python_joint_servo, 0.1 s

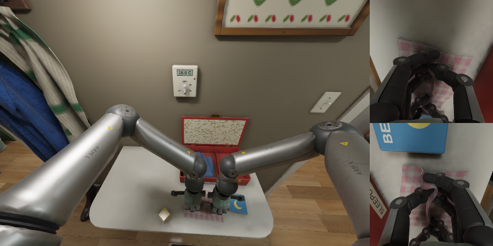R joints 89 30 -125 122 -59 -19 -3, 356 -144 17, 0 0 -100, -100 0 0, 0, tips 0 -4 141, 23 -5 140, 0 11 145, -23 0 142. L joints 91 -1 -124 106 -57 -8 14, 362 -22 17, 0 0 -100, 100 -1 0, 0, tips 0 5 141, 23 5 140, 0 -12 146, -23 -2 143. Torso joints 781. Base. Camera 140 3 718, 77 4 -64, 5 -100 0
right.servo_j([1.549, 0.515, -2.183, 2.126, -1.034, -0.332, -0.047])
right.gripper.move(0.000)
right.move_thumb(0.000, -0.004, 0.141)
right.move_index(0.023, -0.005, 0.140)
right.move_middle(0.000, 0.011, 0.145)
right.move_ring(-0.023, 0.000, 0.142)
left.servo_j([1.589, -0.010, -2.165, 1.854, -0.990, -0.139, 0.241])
left.gripper.move(0.000)
left.move_thumb(0.000, 0.005, 0.141)
left.move_index(0.023, 0.005, 0.140)
left.move_middle(0.000, -0.012, 0.146)
left.move_ring(-0.023, -0.002, 0.143)
torso.move(0.781)
base.move(0.000, 0.000, 0.000)

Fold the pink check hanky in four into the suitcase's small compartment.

right.servo_j([1.552, 0.517, -2.182, 2.133, -1.039, -0.332, -0.040])
right.move_thumb(0.000, 0.017, 0.128)
right.move_index(0.023, -0.005, 0.139)
right.move_middle(0.000, -0.007, 0.139)
right.move_ring(-0.023, -0.006, 0.139)
left.servo_j([1.591, -0.008, -2.164, 1.859, -0.993, -0.140, 0.245])
left.move_thumb(0.000, -0.017, 0.127)
left.move_index(0.023, 0.004, 0.140)
left.move_middle(0.000, 0.007, 0.139)
left.move_ring(-0.023, 0.006, 0.139)
